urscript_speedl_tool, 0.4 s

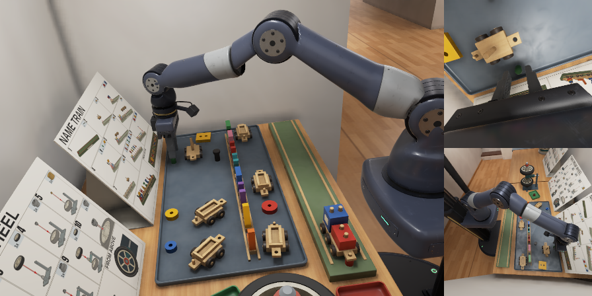R -203 553 914, -1 100 1, -1 1 -100, 30. Base. Camera 601, -5 52 85, 99 10 0

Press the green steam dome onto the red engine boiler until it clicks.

speedl(in_tool([-0.003, -0.001, 0.030, 0.00, 0.00, 0.00]), a=5)
rq_move(184)
set_base([0.000, 0.000, 0.000])
